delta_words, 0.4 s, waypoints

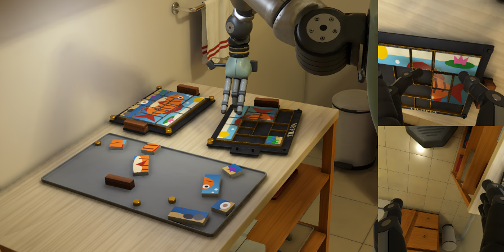R 490 575 1383, 0 100 0, -97 0 25, 126, tips 0 -75 145, 23 74 147, 0 74 147, -23 74 147. L 109 717 1571, -3 100 -8, 28 8 96, 58, tips 0 39 145, 23 -101 131, 0 -37 147, -23 -101 131. Base. Camera 1632, -3 45 89, 100 6 0

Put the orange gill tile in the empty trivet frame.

R right 0 tipaway 0 L left 139 down 1 near 52 tipaway 1 ccw 3 open 1t500500500i500498498m500499500r500498499 B500500500
